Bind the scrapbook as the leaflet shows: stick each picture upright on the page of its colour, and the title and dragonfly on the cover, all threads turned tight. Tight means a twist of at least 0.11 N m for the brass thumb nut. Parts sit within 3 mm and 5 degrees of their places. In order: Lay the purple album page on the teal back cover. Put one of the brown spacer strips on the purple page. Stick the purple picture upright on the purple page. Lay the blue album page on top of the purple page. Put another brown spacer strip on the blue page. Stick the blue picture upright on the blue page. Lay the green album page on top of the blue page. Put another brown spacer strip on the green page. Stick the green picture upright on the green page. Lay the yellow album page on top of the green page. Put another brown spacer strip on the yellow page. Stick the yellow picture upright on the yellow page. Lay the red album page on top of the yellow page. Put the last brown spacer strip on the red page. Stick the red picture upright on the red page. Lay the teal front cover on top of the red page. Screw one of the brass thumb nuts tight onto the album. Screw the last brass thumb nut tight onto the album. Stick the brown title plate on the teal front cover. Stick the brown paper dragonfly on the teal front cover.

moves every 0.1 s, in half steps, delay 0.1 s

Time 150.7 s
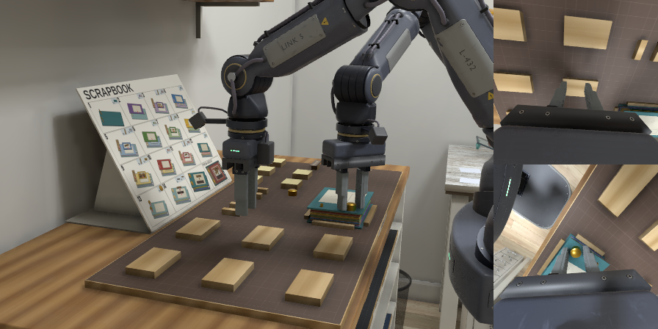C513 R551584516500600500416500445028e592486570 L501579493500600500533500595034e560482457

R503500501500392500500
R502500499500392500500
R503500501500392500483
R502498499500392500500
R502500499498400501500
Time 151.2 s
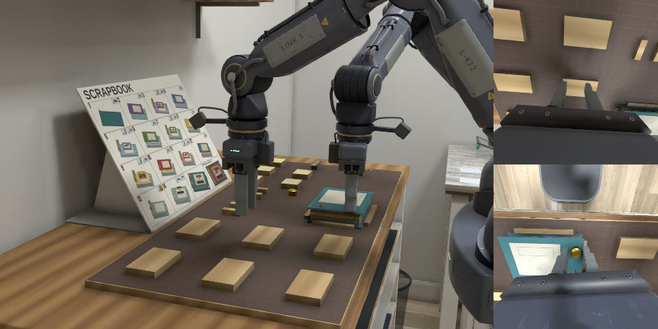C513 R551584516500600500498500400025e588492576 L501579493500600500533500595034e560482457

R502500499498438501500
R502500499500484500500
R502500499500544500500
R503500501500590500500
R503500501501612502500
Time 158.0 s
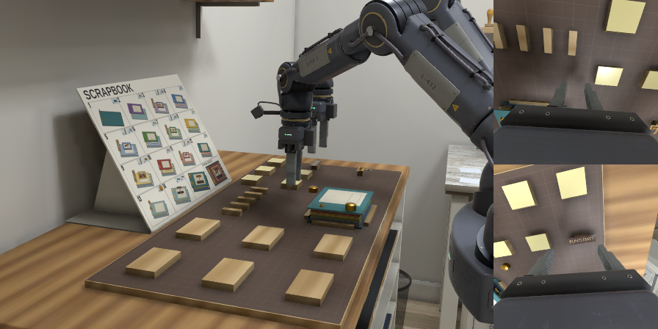C513 R548580634500600499536501593086e606488594 L528586569500600500533500595034e563498504

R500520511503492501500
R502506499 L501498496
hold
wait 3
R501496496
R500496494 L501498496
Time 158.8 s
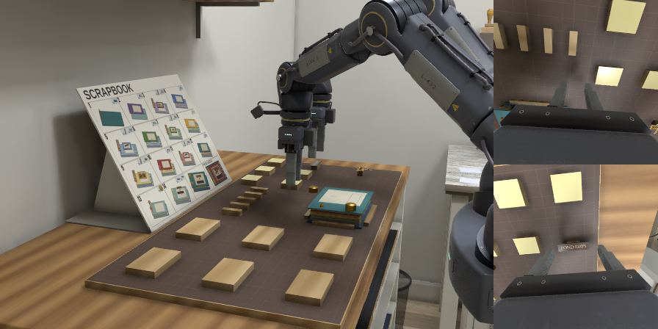C513 R548583636500600500533500594086e606489596 L527586568500600500533500595034e563498504

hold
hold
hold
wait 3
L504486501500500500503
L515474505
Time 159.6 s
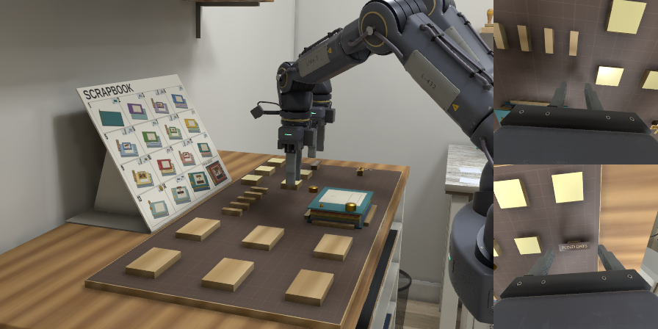C513 R547583635500600500533500594086e605489595 L528585568500600500533500595034e563498504

L542478523
L564494537
L561512534
L540522522
R499498498 L520518508
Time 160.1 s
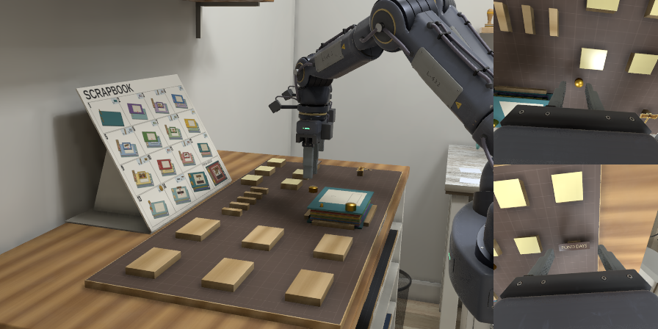C513 R548583636500600500533500594086e605489595 L539585576500600500533500595037e569498508

hold
L501498497
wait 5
L501508497
L501520497
L501526497
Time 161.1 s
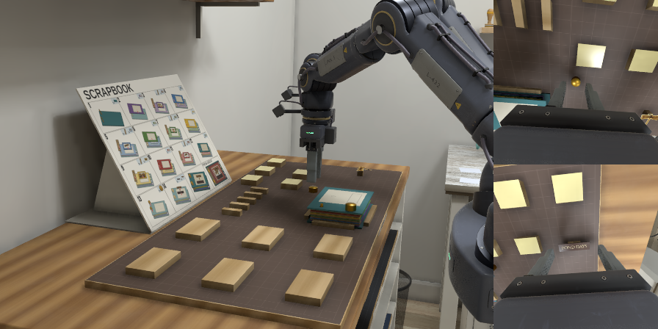C513 R547583636500600500533500594086e605489595 L540587576500600500533500595037e569499509

L499522498
L501516497
L501510497500500500476
L501506497
hold
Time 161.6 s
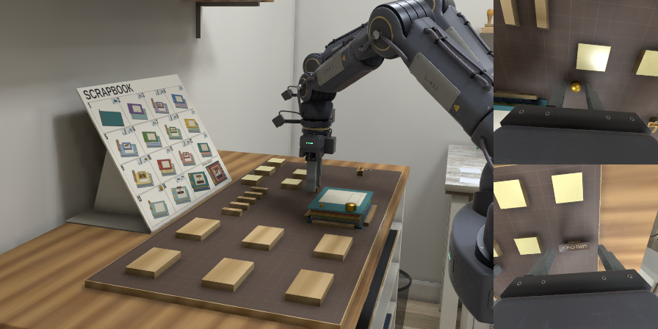C513 R547583636500600500533500594086e605489595 L540592576500600500533500595037e568501510

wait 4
L501498497500500500490
hold
hold
L501478497
L501458496502498499500
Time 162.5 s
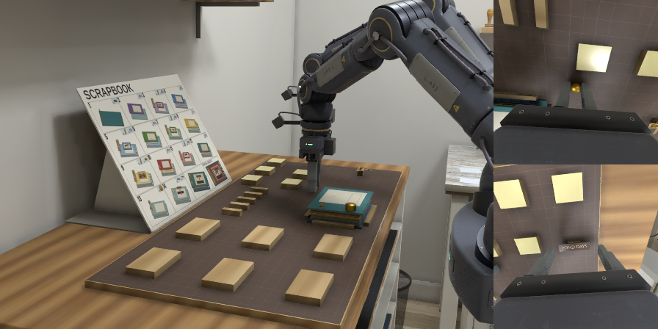C513 R547583636500600500533500594086e605489595 L540592576500600499533501595020e568500510

L501440485502486499500
L500440470500472500500
L499448456500454500500
L500468447500440500500
L500478434500430500500
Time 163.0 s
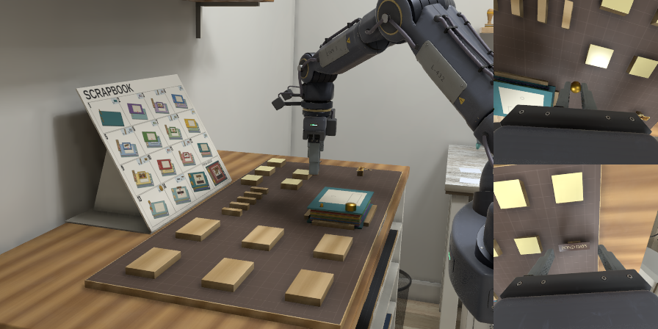C513 R547583636500600500533500594086e605489595 L539579570500600500509500600020e572490502

L500484428500428500500
L499488426500428500500
L499490430500430500500
R501498497 L497490433499432498500
L499490432497430499500
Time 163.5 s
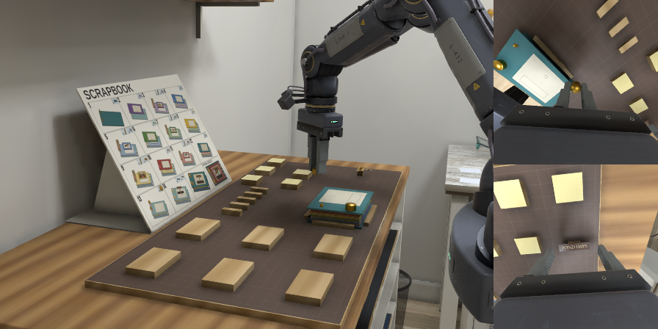C513 R547583636500600500533500594086e605489595 L539576552500600501448499585020e578480492

L499492430498430501500
L499492430500430500500
L499492430500430500500
L499490430500430500500
L498490429500430500500
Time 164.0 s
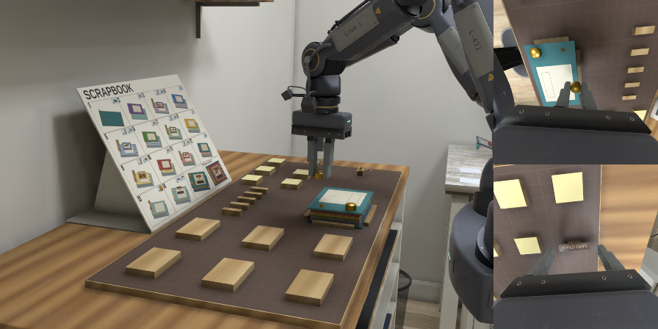C513 R547583635500600500533500594086e605489595 L538574535500600500407500538020e584474484

L498494429500432500500
L500502441498442501500
L500508458498454501500
L500506481500474500500
hold
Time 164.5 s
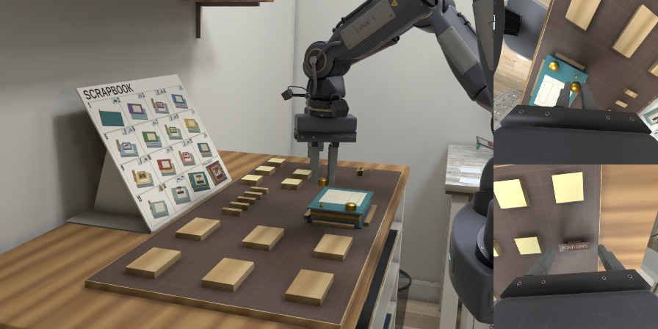C513 R547583635500600500533500594086e605489595 L538574521500600500401500487020e588471479

L501498497
hold
hold
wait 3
L501510497
L501520497
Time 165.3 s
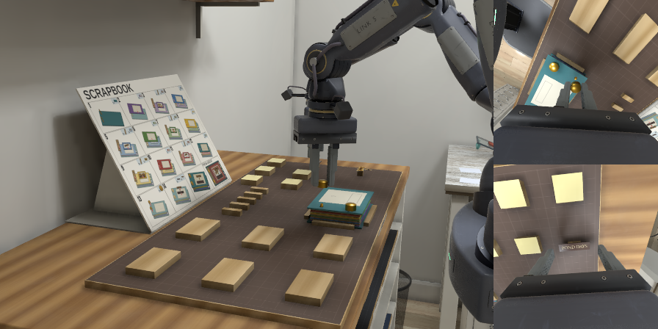C513 R547583635500600500533500594086e605489595 L538575521500600500401500486020e587472479

L501528497
L501528497
L501526497
L501520497
L501514497
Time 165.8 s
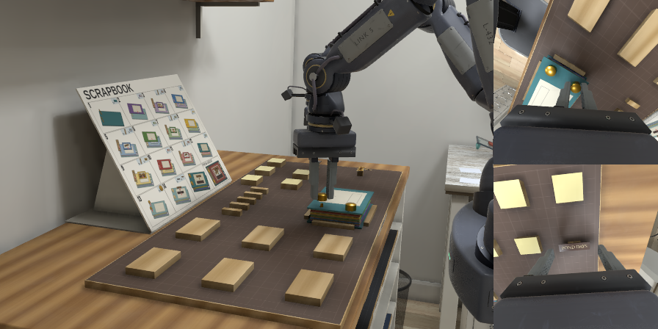C513 R547583636500600500533500594086e605489595 L538581521500600500401500486020e586473482

L501510497
hold
hold
L501500497501546502500
L501500497500592500500
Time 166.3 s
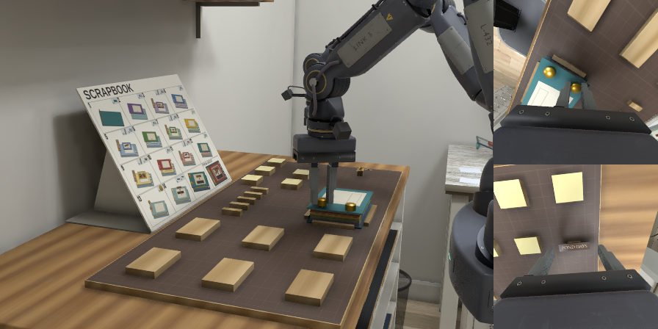C513 R547583636500600500533500594086e605489595 L538583521500600500400500498019e584474482

L501500497500614500500
L501500497500618500500
L501500497500616500500
L501500497500616500500
L501500497500616500500
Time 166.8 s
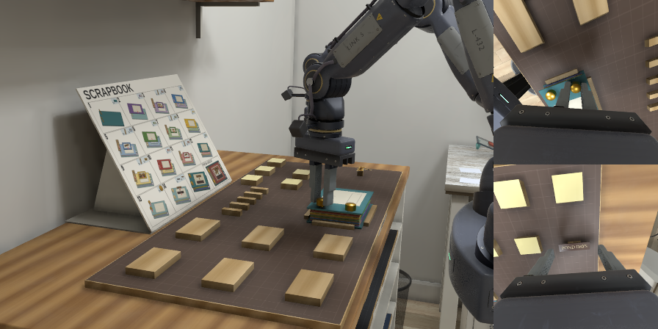C513 R547583636500600500533500594086e605489595 L538583521500600500446500584019e577474475

L501500497500616500500
L501500497500614500500
L501500497500614500500
L501500497500614500500
L501500497500618500500
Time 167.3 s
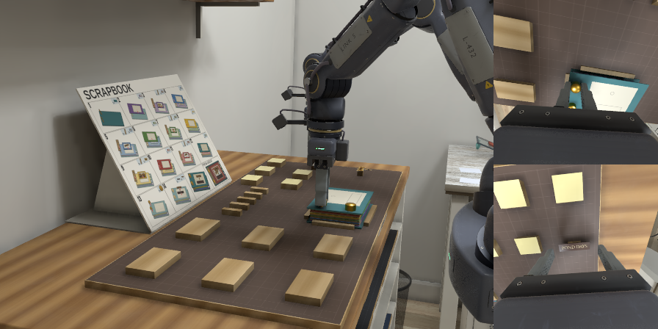C513 R547583636500600500533500594086e605489595 L538583521500600500545500589019e570476468

L501500497500616500500
L501500497500616500500
L501500497500616500500
L501500497500616500500
L501500497500614500500
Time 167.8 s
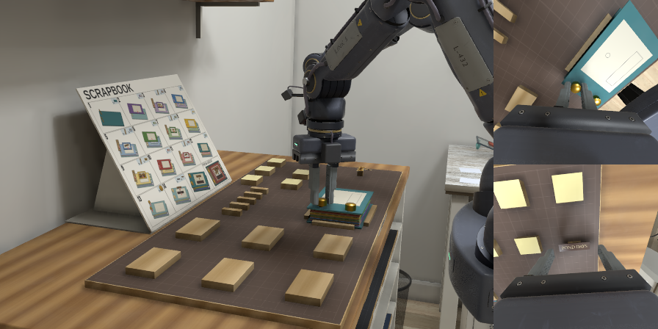C513 R547583636500600500533500594086e605489595 L538583521500600500600500507019e564479462

L501500497500618500500
L501500497500618500500
L501500497501618502500
L501500497501616502500e471522478
L501500497500616500500
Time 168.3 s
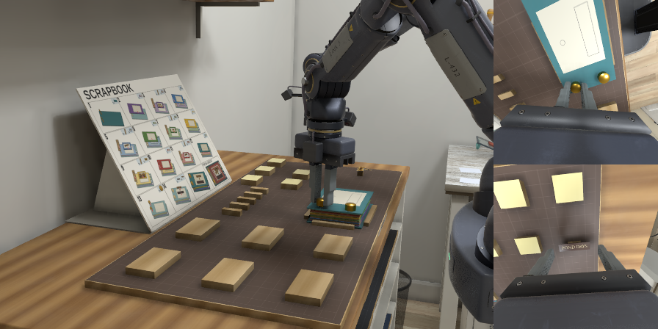C513 R547583636500600500533500594086e605489595 L538583521500600500556500417019e558483457

L501500497500616500500
L501500497500616500500
L501500497500618500500
L501500497500608500500
L501500497500572500500
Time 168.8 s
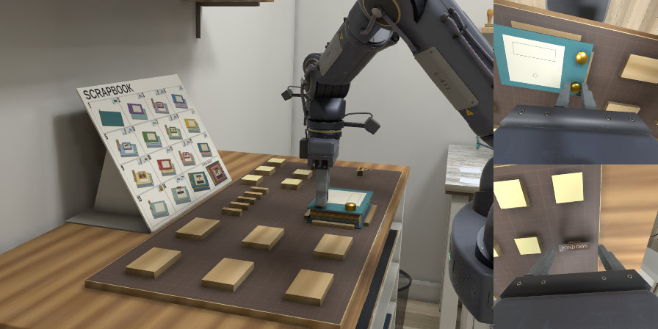C513 R547583635500600500533500594086e605489595 L538583521500600500458500409019e552489452

hold
hold
hold
L501500497500502500510
L501500497500502500508
hold
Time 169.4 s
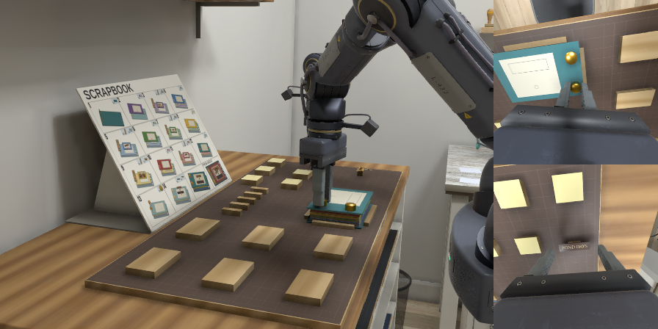C513 R547583635500600500533500594086e605489595 L538583521500600500446500416019e551489452

L501500497500494500500
L502500499500458500500
L502498499500418500500
L502498499501396502500
L502498499501390502500
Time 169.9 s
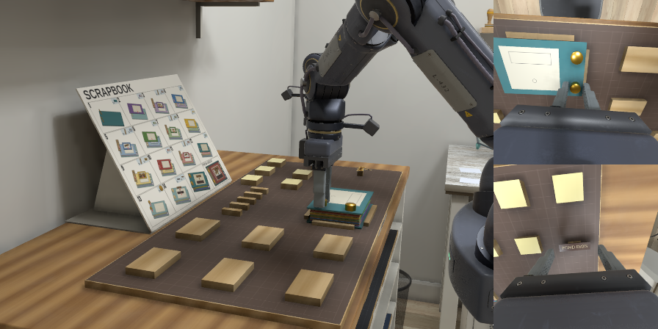C513 R547583635500600500533500594086e605489595 L538584521500600500482500402027e554486454

L502498499500392500500
L501498497500392500500
L501500497500394500500
L502500499500394500500
L502498499500394500500
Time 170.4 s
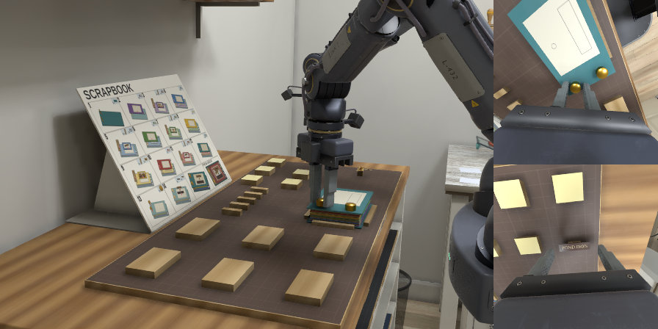C513 R547583635500600500533500594086e605489595 L538584521500600500571500429027e559482459

L501498497500390500500
L501498497500392500500
L501498497500390500500
L502498499500394500500
L502500499500392500500
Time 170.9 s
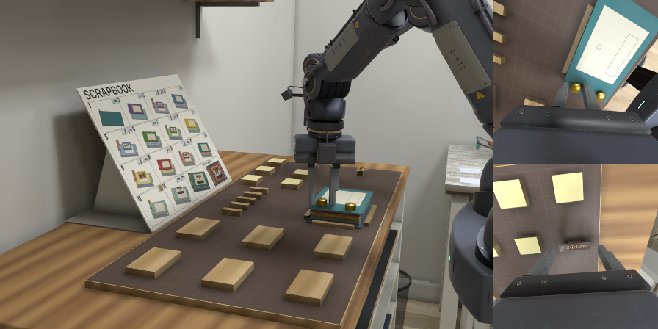C513 R547583635500600500533500594086e605489595 L538584521500600500598500519027e565478464

L499500498500392500500
L499498498501392502500
L501498497501392502500
L503498497500392500500
L501500497502392499500
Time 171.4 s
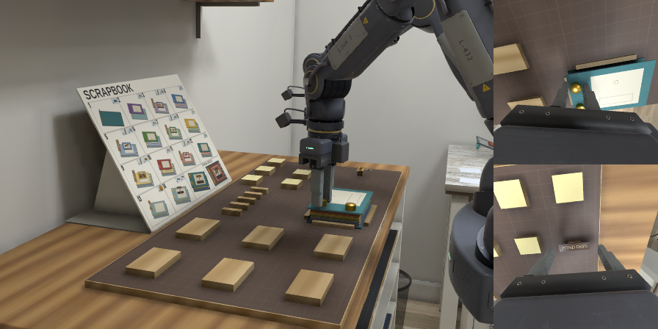C513 R547583635500600500533500594086e605489595 L538584521500600500548500588027e570476468

L502500499500390500500
L502498499500392500500
L502498499500392500500
L501498497500392500500
L501500497500392500500
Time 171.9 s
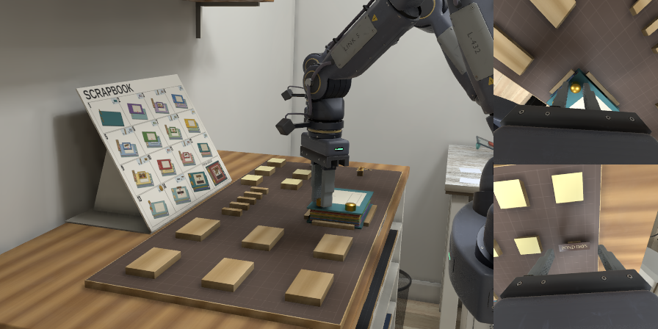C513 R547583635500600500533500594086e605489595 L538584521500600500446500584027e577474475

L501498497501392502500
L501500497501390502486
L501500497500392500500
L501500497500402500500e517502524
L502498499500438500500
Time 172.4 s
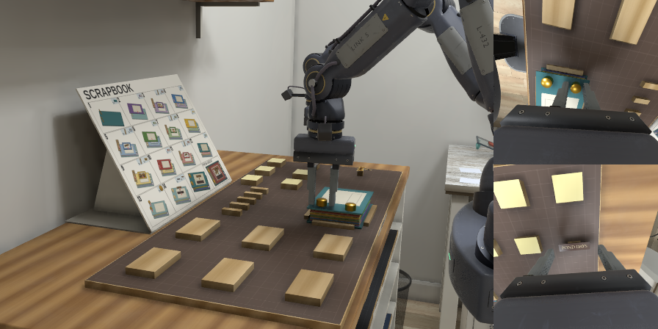C513 R547583636500600500533500594086e605489595 L538584521500600500400500504024e583474482

L502498499500484500500
L501498497500544500500
L501498497502590499500
L501498497502612499490
L501498497500616500500
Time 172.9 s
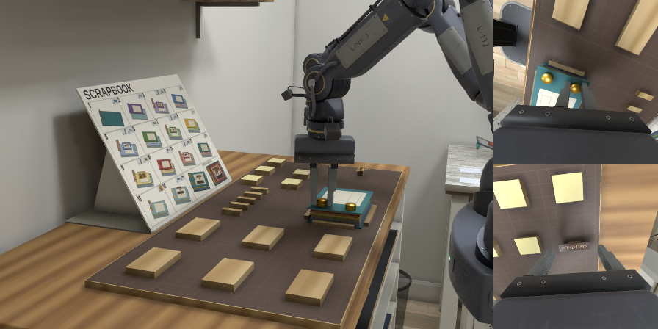C513 R547583636500600500533500594086e605489595 L538584521500600500404500527020e580474479

L501498497500616500500
L501498497500618500500
L501498497500616500500
L501498497500618500500
L501498497500618500500
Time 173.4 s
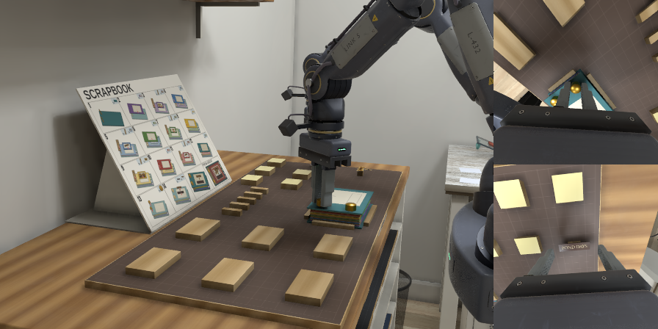C513 R547583636500600500533500594086e605489595 L538584521500600500475500597020e573475471

L501498497500616500500
L501498497500614500500
L501498497500616500500
L501498497500616500500
L501498497500614500500
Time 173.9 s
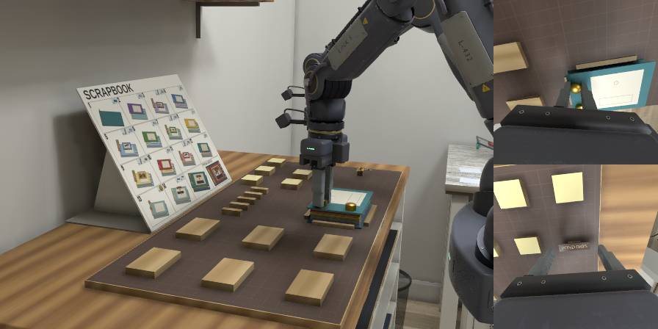C513 R547583636500600500533500594086e605489595 L538584521500600500571500571020e567477465

L501498497500616500500
L501498497500616500500
L501498497500616500500
L501498497500618500500
L501498497500616500500
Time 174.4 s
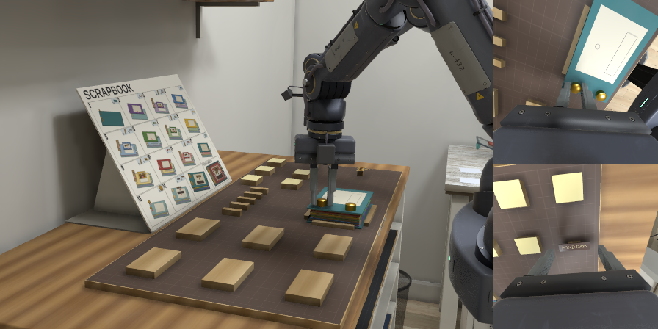C513 R547583636500600500533500594086e605489595 L538584521500600500597500475020e561481460

L501498497500618500500
L501498497500614500500
L501498497500616500500
L501498497500616500500
L501498497501616502500
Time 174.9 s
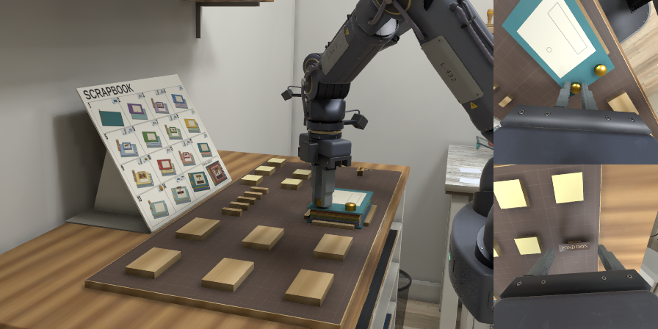C513 R547583635500600500533500594086e605489595 L538584521500600500527500404020e555485455

L501498497501618502500
L501498497500608500500
L501500497500572500500
hold
L501498497
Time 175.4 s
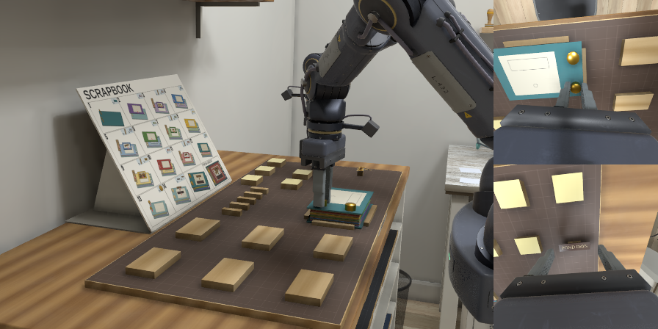C513 R547583635500600500533500594086e605489595 L538584521500600500447500415020e551489452

L501498497500500500500
hold
L501498497500500500510
L501498497500500500508
L501498497500502500500
hold
L502498499500494500500
L502498499500458500500
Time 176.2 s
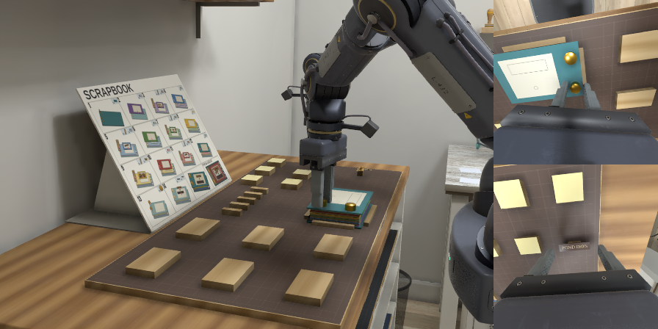C513 R547583635500600500533500594086e605489595 L538584521500600500448500415029e551489452

L502500499500418500500
L502498499500396500500
L501498497500392500500
L501498497500392500500
L501500497500392500500
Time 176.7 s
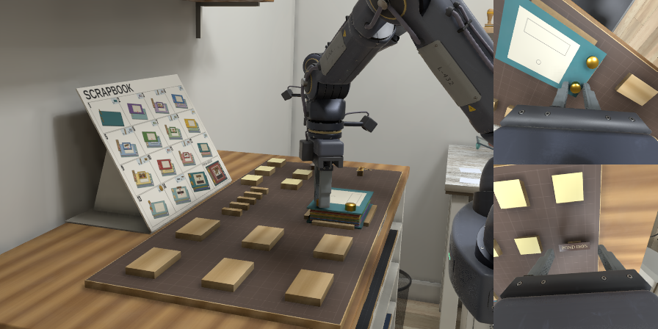C513 R547583635500600500533500594086e605489595 L538584521500600500529500404028e556484456

L502500499500390500500
L502498499500394500500
L502498499500392500500
L501498497500392500500
L501498497500392500500
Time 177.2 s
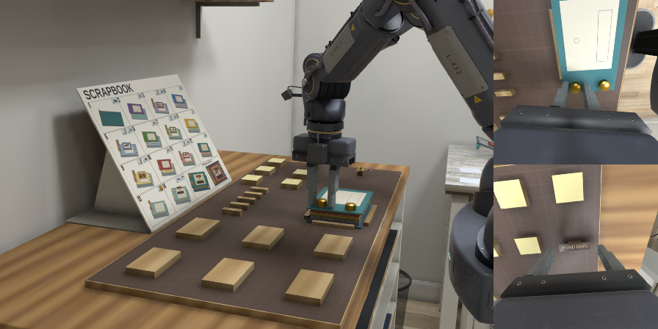C513 R547583635500600500533500594086e605489595 L538584521500600500596500471028e562480461

L501498497500392500500
L502500499500390500500
L502500499500392500500
L501498497500390500500e515492518
L501498497500390500500
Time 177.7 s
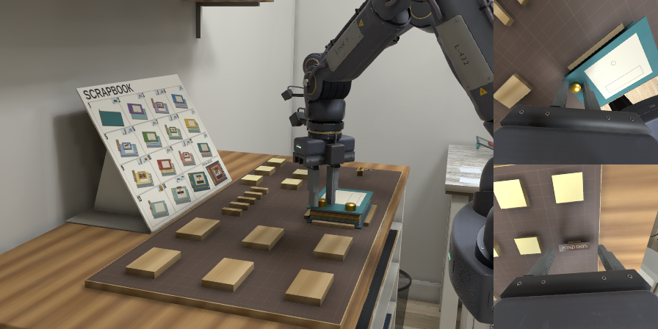C513 R547583636500600500533500594086e605489595 L538584521500600500578500562028e567477465

L501498497500392500500
L502500499500394500500
L502498499500390500500
L501498497500392500500
L501498497500392500500
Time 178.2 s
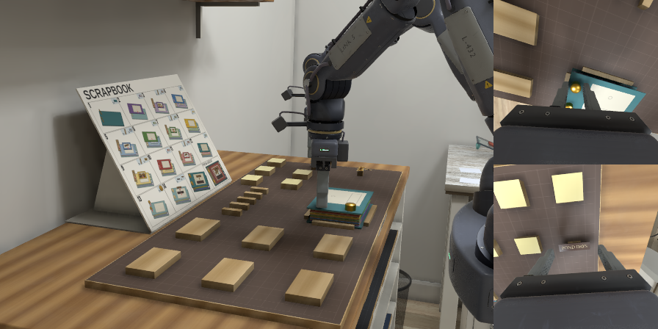C513 R547583635500600500533500594086e605489595 L538584521500600500492500600028e573475471

L501500497500392500500
L502500499500390500500
L502498499501392502500
L499498498501392502500
L501500497500392500485
